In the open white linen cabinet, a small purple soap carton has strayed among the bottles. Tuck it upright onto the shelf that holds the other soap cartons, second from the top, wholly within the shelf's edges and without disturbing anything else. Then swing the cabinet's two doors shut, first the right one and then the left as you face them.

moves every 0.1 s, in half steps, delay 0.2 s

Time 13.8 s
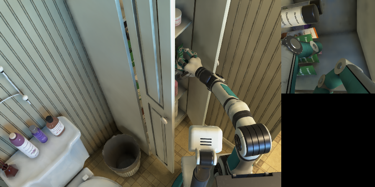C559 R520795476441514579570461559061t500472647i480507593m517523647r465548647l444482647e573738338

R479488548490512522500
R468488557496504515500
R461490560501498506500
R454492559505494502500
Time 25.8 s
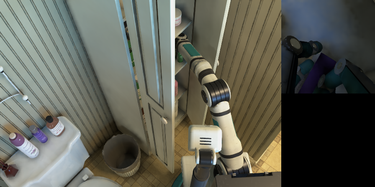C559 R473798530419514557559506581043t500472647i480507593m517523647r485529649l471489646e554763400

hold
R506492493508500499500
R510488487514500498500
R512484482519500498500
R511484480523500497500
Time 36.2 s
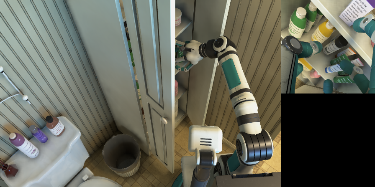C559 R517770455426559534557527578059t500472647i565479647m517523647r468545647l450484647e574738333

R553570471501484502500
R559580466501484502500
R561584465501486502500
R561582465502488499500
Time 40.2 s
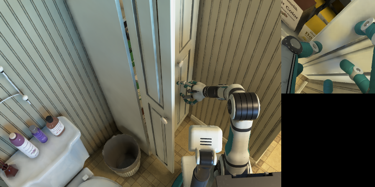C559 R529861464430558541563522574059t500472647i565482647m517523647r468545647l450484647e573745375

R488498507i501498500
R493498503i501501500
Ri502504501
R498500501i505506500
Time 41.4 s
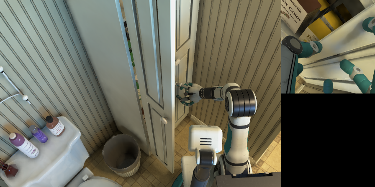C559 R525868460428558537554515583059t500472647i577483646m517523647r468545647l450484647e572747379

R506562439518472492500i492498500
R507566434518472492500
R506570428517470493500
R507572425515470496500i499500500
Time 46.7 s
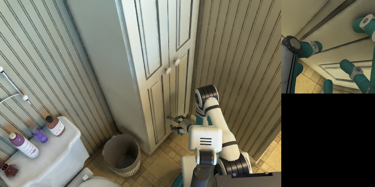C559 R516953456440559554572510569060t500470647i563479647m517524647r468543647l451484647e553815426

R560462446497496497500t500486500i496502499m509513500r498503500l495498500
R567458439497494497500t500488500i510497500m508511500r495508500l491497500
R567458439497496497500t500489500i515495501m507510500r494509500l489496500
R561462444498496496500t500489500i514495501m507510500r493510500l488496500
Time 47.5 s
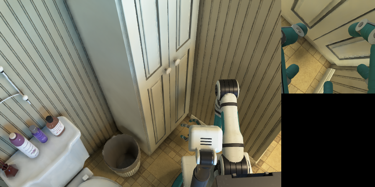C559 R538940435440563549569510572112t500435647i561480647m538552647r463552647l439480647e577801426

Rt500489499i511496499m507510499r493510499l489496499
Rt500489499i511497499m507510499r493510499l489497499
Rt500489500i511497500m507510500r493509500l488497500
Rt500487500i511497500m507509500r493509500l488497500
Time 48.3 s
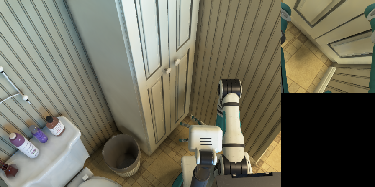C559 R539940435440564549569510572158t500410647i585473647m553573647r447573647l414472647e578800425

hold
hold
hold
hold
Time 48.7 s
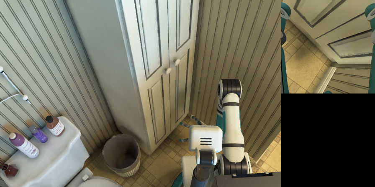C559 R539940435440564549569510572158t500410646i585473647m553573647r447573647l414472647e578800425

hold
hold
hold
hold
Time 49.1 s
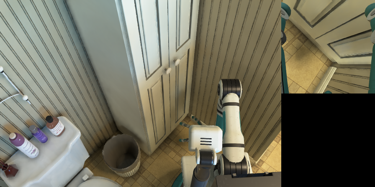C559 R539940435440564549569510572158t500410646i585473647m553573647r447573647l414472647e578800425

done
